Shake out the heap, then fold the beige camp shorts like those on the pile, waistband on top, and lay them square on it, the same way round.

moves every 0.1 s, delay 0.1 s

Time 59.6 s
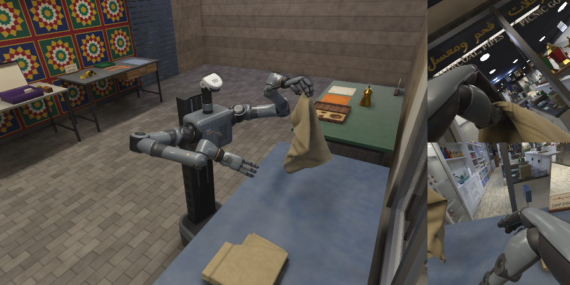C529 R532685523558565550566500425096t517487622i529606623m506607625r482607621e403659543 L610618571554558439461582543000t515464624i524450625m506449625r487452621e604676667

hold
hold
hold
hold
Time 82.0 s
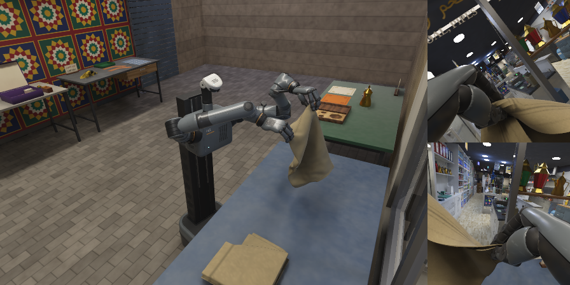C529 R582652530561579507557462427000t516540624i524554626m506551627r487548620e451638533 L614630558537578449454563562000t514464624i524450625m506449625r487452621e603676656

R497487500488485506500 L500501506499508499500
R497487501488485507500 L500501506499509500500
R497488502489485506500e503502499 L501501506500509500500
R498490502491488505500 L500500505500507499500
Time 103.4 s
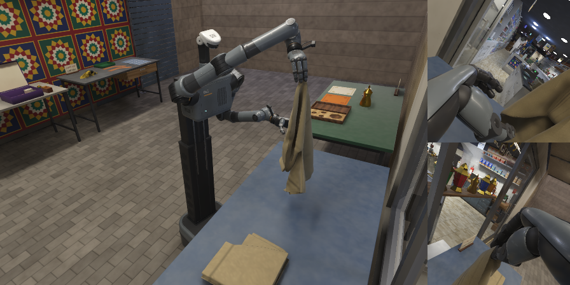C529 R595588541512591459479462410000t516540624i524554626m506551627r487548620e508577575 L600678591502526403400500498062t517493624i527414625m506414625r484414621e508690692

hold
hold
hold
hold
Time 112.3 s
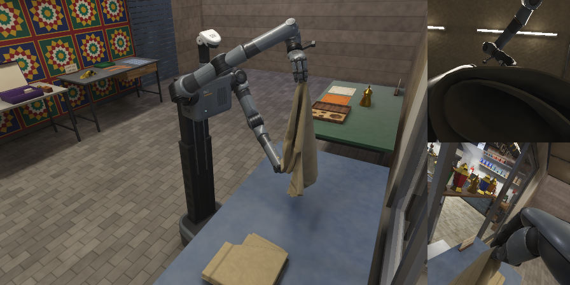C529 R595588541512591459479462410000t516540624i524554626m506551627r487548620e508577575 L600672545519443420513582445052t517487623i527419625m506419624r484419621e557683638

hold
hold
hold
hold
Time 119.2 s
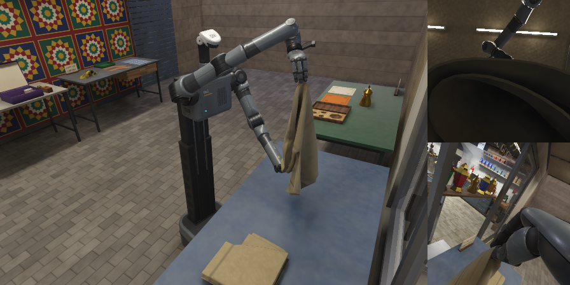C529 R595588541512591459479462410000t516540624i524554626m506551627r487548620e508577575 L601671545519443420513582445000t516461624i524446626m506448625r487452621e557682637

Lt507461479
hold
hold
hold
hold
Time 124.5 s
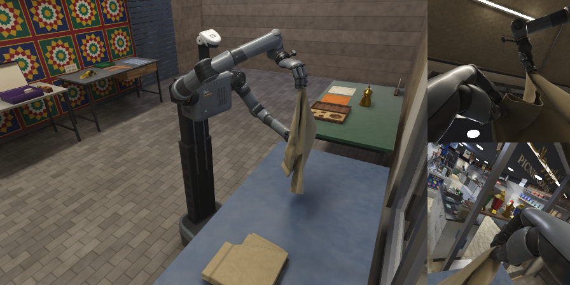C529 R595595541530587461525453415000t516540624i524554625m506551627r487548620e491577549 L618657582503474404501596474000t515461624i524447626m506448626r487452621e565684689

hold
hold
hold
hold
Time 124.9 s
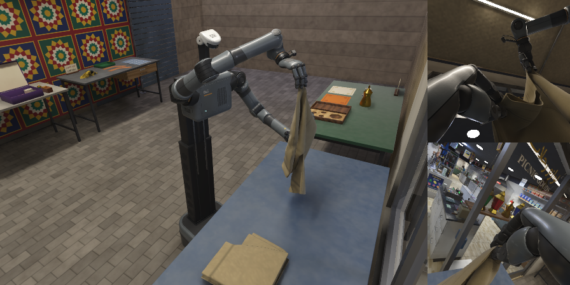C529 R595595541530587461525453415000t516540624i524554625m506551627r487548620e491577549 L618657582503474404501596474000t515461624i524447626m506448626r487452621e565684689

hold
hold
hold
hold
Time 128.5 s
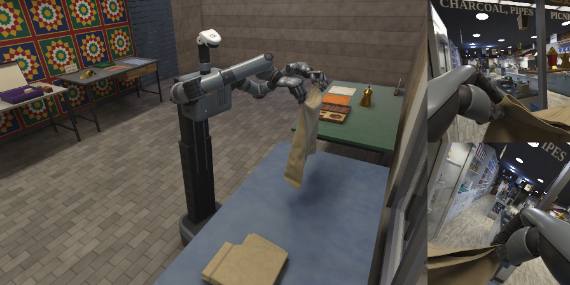C529 R598617552544589489573457447000t516540624i524554625m506552627r487548620e478591533 L641625618494564424430552549000t515461624i524447626m506447626r487452621e572661716

R501507503501494500500 L508487511509512502500
R501506502500495500500 L507489510508510501500
R500504502500496500500 L505492507506507500500
L502496504
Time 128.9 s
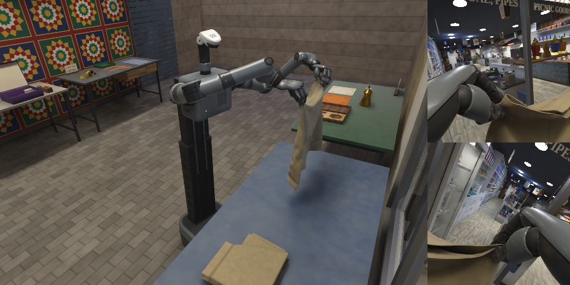C529 R599620553545589493577457453000t516540624i524553625m506552627r487548620e477593531 L644621622481573434438543566000t515460624i524447626m506447626r487452621e581651714

L499498502501501500500
hold
hold
hold
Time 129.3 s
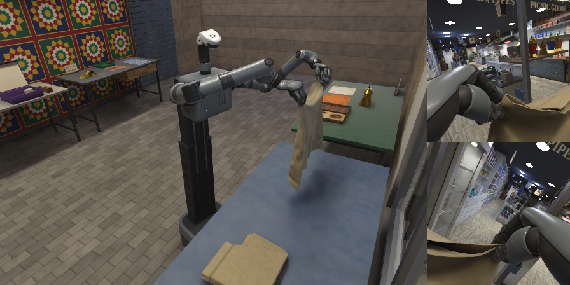C529 R599620554545589494578457454000t515540624i524553625m506552627r487548620e476594531 L644620623480574436440542568000t515460624i524447626m506447626r487452621e582649713

hold
hold
hold
hold
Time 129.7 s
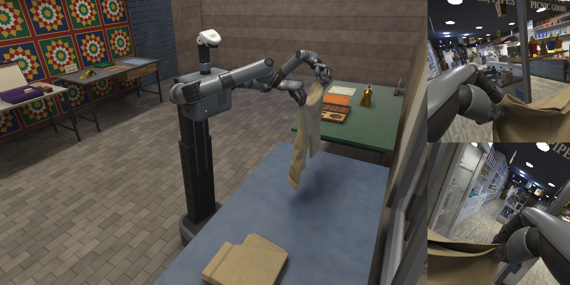C529 R599620554545589494578457454000t516540624i524553625m506552627r487548620e476594531 L645620623480574436440542568000t515460624i524447626m506447626r487452621e582649713

hold
hold
L500499500
hold
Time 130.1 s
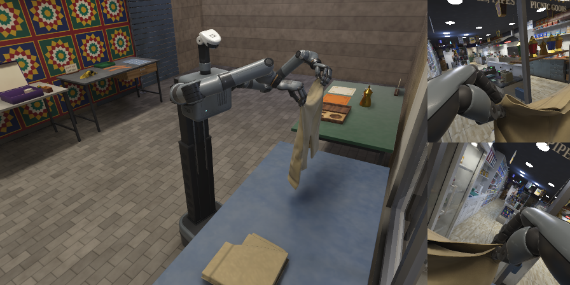C529 R599620554545589494578457454000t515540624i524553625m506552627r487548620e476594531 L645620623480574436440542568000t515460624i524447626m506447626r487452621e582649713

hold
hold
hold
hold
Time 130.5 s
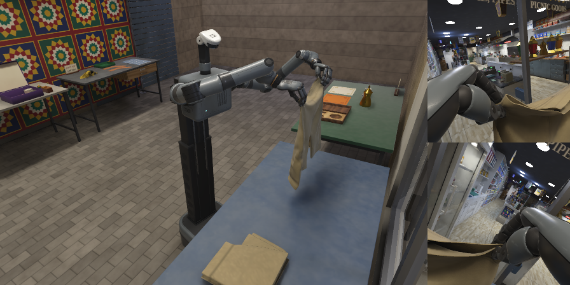C529 R599620554545589494578457454000t515540624i524553625m506552627r487548620e476594531 L645620623480574436440542568000t515460624i524447626m506447626r487452621e582649713

hold
hold
hold
hold
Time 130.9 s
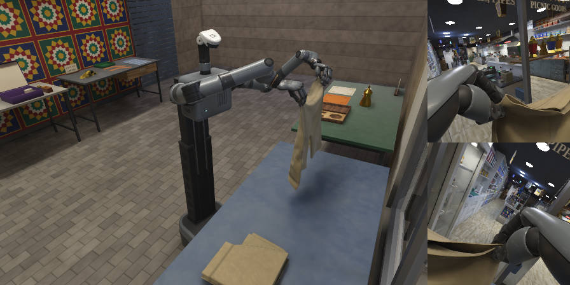C529 R599620554545589494578457454000t515540624i524553625m506552627r487548620e476594531 L645620623480574436440542568000t515460624i524447626m506447626r487452621e582649713

hold
hold
hold
hold
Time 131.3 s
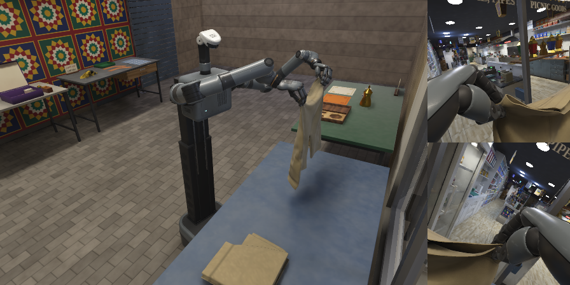C529 R599620554545589494578457454000t515540624i524553625m506552627r487548620e476594531 L645620623480574436440542568000t515460624i524447626m506447626r487452621e582649713

hold
hold
hold
hold
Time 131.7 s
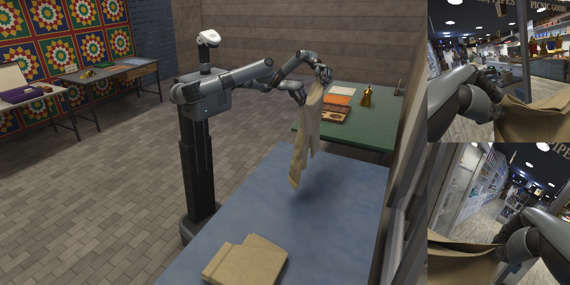C529 R599620554545589494578457454000t515540624i524553625m506552627r487548620e476594531 L645620623480574436440542568000t515460624i524447626m506447626r487452621e582649713

hold
hold
hold
hold
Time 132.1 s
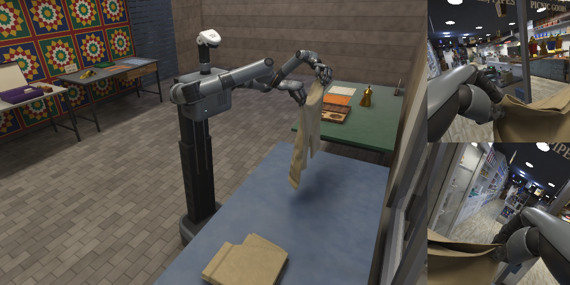C529 R599620554545589494578457454000t516540624i524553625m506552627r487548620e476594531 L645620623480574436440542568000t515460624i524447626m506447626r487452621e582649713

hold
hold
hold
hold
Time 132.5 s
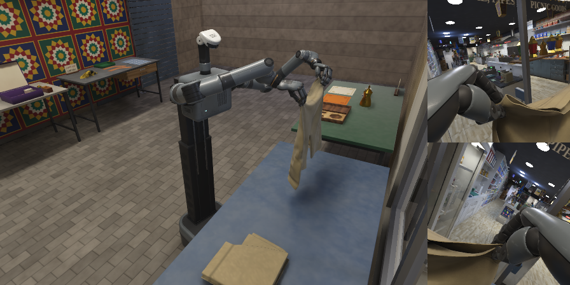C529 R599620554545589494578457454000t515540624i524553625m506552627r487548620e476594531 L645620623480574436440542568000t515460624i524447626m506447626r487452621e582649713

hold
hold
hold
hold
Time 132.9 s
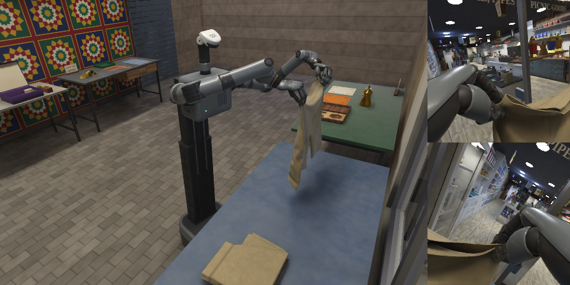C529 R599620554545589494578457454000t515540624i524553625m506552627r487548620e476594531 L645620623480574436440542568000t515460624i524447626m506447626r487452621e582649713

hold
hold
hold
hold
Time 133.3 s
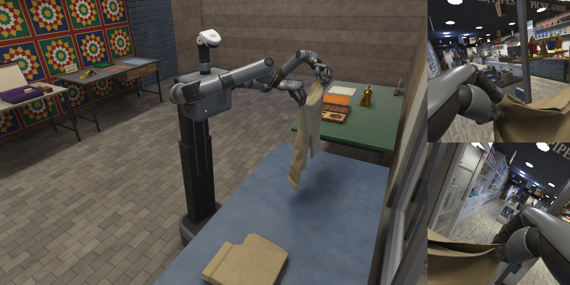C529 R599620554545589494578457454000t516540624i524553625m506552627r487548620e476594531 L645620623480574436440542568000t515460624i524447626m506447626r487452621e582649713

R498499498 L500499502
R497499496 L501499504
R497499496 L502499504
R494494498 L499494505
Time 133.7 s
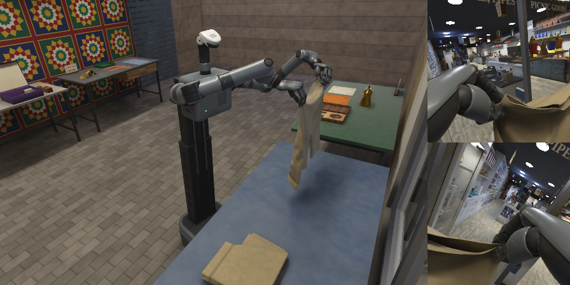C529 R598620553545589494578457454000t516540624i524554625m506552627r487548620e476594531 L645620624480574436440542568000t515460624i524447626m506447626r487452621e582649713

R481466508 L484465513
R469440518 L470440519
R473451517 L473451516e503481506
R492488505 L492488504
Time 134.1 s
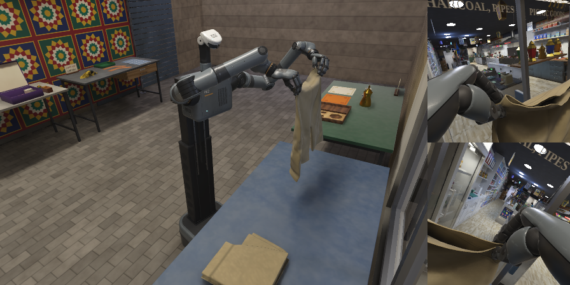C529 R589603557545589494578457454000t516541624i524554625m506552627r487548620e470587532 L637603630481574436439542567000t515460624i524447626m506447626r487452621e583643715

R533541479 L533541480
R565578459 L565578462
R555566466 L555565468
R519522488 L520522489
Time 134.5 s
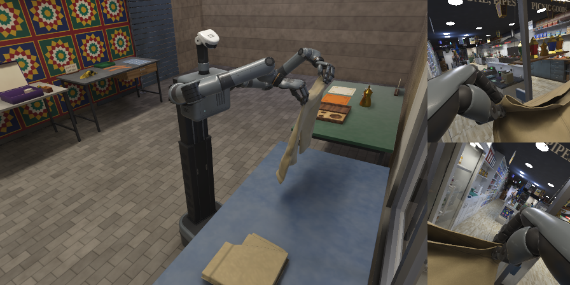C529 R606625546544590494578459454000t516541624i524554625m506552627r487548620e480597532 L654625619479574436440541568000t515460624i524447626m506447626r487452621e586646710

R465456521 L465457521
R427415544 L427415543
R434432539 L434432537
R472479518 L472479517
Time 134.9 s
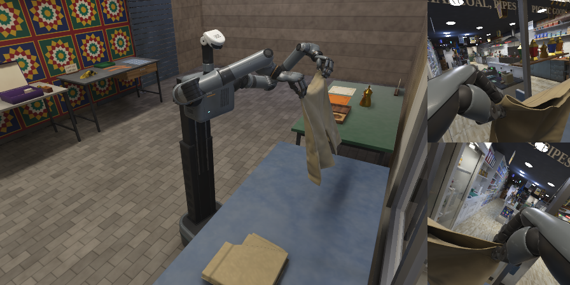C529 R593605554545589494578457454000t516541624i524554625m506552627r487548620e472589531 L641605627481574436439542567000t515460624i524447626m506447626r487452621e583644714

R533541484 L532540484
R576584456 L576583458e511508482
R568574457 L568574459e509507485
R527531479 L527530481
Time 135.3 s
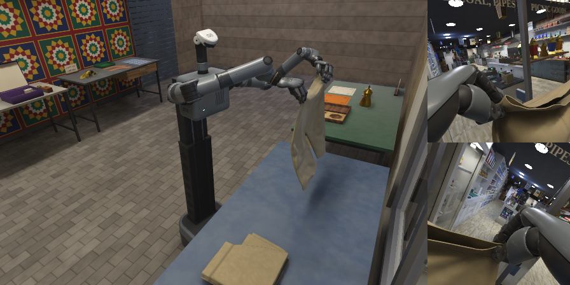C529 R607625547544590494578459454000t516541624i524554625m506552627r487548620e480597532 L655626619479574436439541568000t515460624i524447626m506447626r487452621e586646710

R477488510 L478488510
R446469531 L447469531
R450474533 L450476533
hold
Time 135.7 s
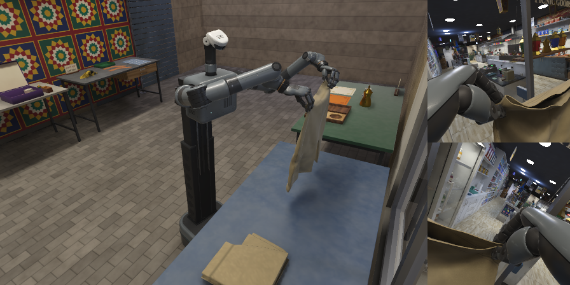C529 R600621547545589494578458453000t516541624i524554625m506552627r487548620e473592530 L648621621481575437439541568000t515460624i524447626m506447626r487452621e579650716

hold
hold
hold
hold
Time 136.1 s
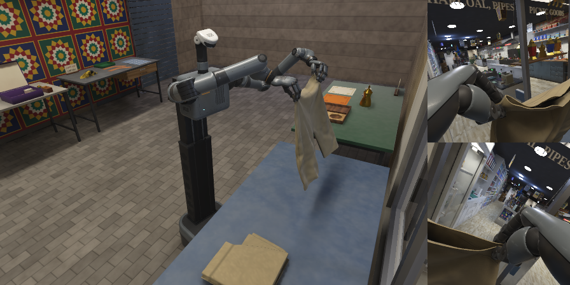C529 R594616558546588492577456455000t516541624i524553625m506552627r487548620e474593531 L642618631481573435440544567000t515460624i524447626m506447626r487452621e581648715

hold
R497499497 L497498497
hold
R490492515 L490495515
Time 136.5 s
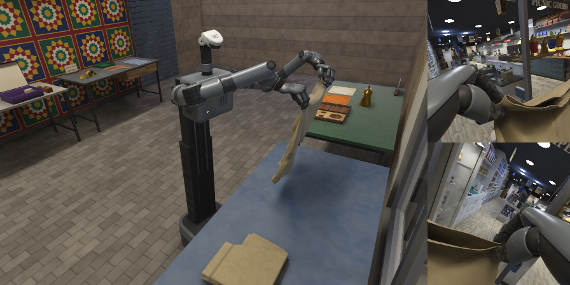C529 R600621548544589495578458453000t515541624i524554625m506552627r487548620e475594530 L647621621480575437440541568000t515460624i524447626m506447626r487452621e582648714

hold
L502501500
L506503492
hold
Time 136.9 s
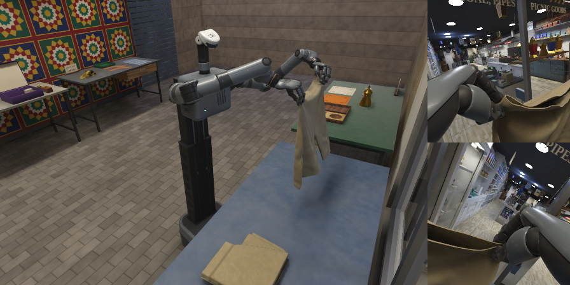C529 R598620552545589494578457454000t515541624i524554625m506552627r487548620e475594530 L646620625480574436439542567000t515460624i524447626m506447626r487452621e582648714

L499499499
R495496505
hold
hold
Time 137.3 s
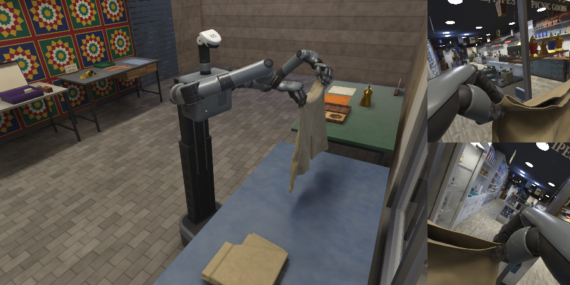C529 R598620552545589494578457454000t515541624i524553625m506552627r487548620e475594530 L646620625480574436440542568000t515460624i524447626m506447626r487452621e582648714

hold
hold
hold
hold
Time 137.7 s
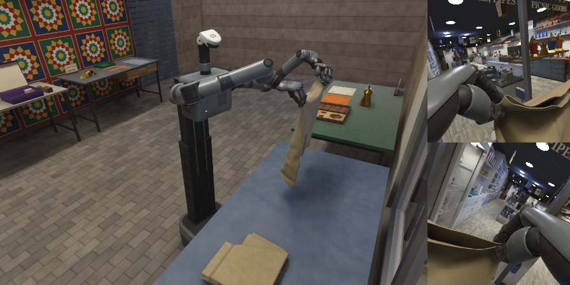C529 R598620552545589494578458454000t515541624i524553625m506552627r487548620e475594530 L646620624480574436439542568000t515460624i524447626m506447626r487452621e582648714

hold
hold
hold
hold
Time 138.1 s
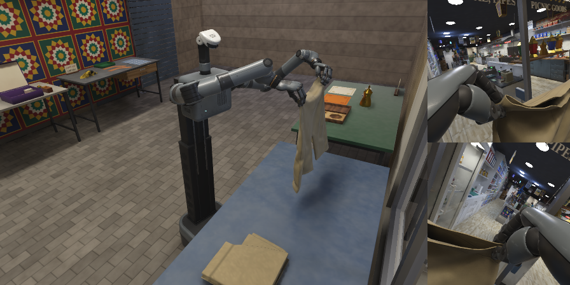C529 R598620552545589494578457454000t515541624i524553625m506552627r487548620e475594530 L646620625480574436440542567000t515460624i524447626m506447626r487452621e582648714

hold
hold
hold
hold
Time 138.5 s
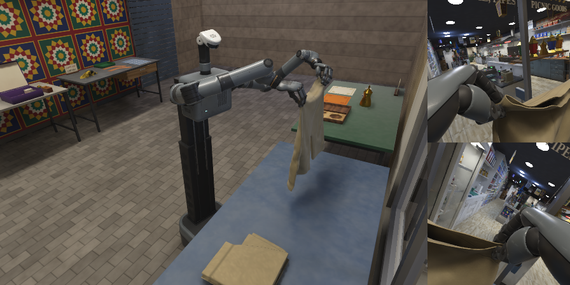C529 R598620552545589494578457454000t515541624i524553625m506552627r487548620e475594530 L646620625480574436440542568000t515460624i524447626m506447626r487452621e582648714

hold
hold
hold
hold
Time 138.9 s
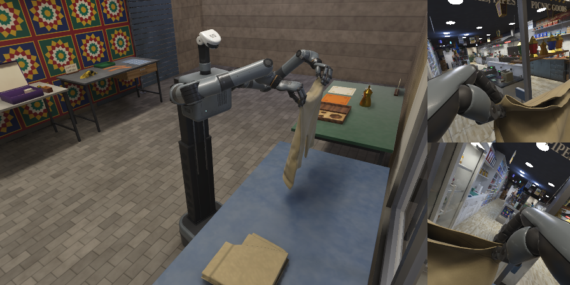C529 R598620552545589494578457454000t515541624i524553625m506552627r487548620e475594530 L646620625480574436440542568000t515460624i524447626m506447626r487452621e582648714

hold
hold
hold
hold
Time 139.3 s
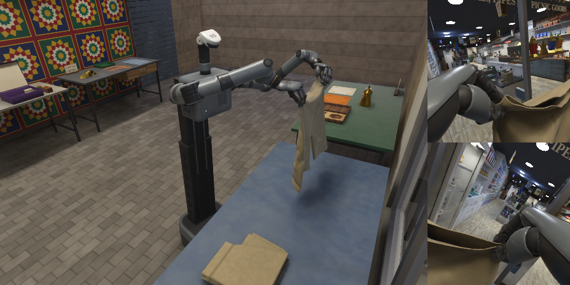C529 R598620552545589494578457454000t515541624i524553625m506552627r487548620e475594530 L646620625480574436440542568000t515460624i524447626m506447626r487452621e582648714

hold
hold
hold
hold
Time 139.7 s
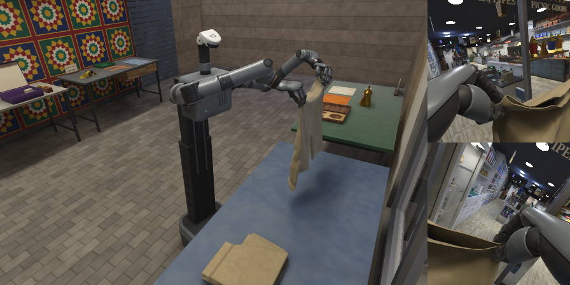C529 R598620552545589494578457454000t515541624i524553625m506552627r487548620e475594530 L646620625480574436440542568000t515460624i524447626m506447626r487452621e582648714

hold
hold
hold
hold
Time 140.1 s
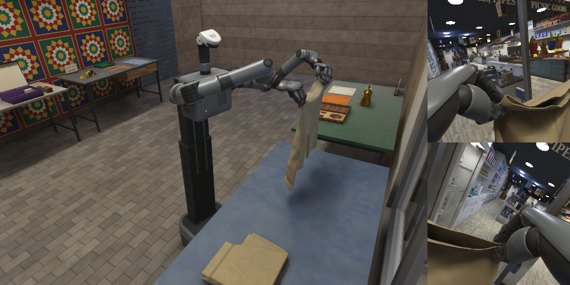C529 R598620552545589494578457454000t515541624i524553625m506552627r487548620e475594530 L646620625480574436440542568000t515460624i524447626m506447626r487452621e582648714

hold
hold
hold
hold
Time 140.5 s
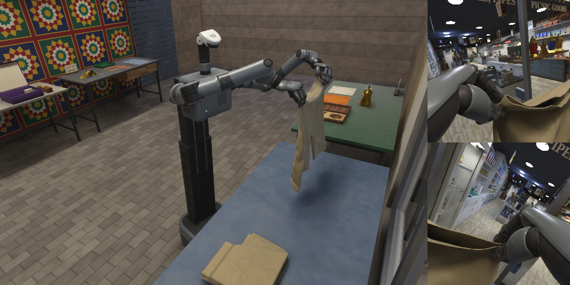C529 R598620552545589494578457454000t515541624i524553625m506552627r487548620e475594530 L646620625480574436440542568000t515460624i524447626m506447626r487452621e582648714

hold
hold
hold
hold
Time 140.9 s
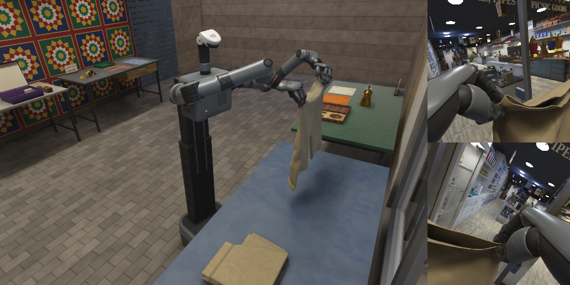C529 R598620552545589494578457454000t515541624i524553625m506552627r487548620e475594530 L646620625480574436440542568000t515460624i524447626m506447626r487452621e582648714

hold
hold
hold
hold
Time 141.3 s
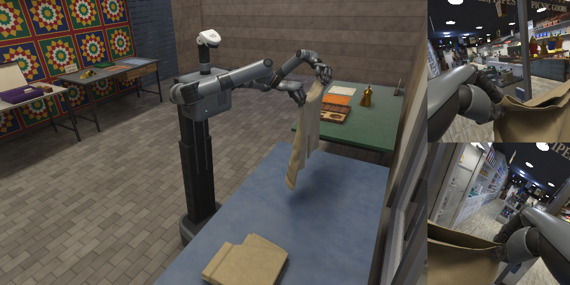C529 R598620552545589494578457454000t515541624i524553625m506552627r487548620e475594530 L646620625480574436440542568000t515460624i524447626m506447626r487452621e582648714

hold
hold
hold
hold
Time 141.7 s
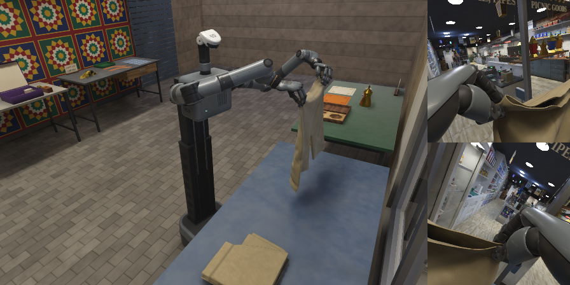C529 R598620552545589494578457454000t515541624i524553625m506552627r487548620e475594530 L646620625480574436440542568000t515460624i524447626m506447626r487452621e582648714

hold
hold
hold
hold
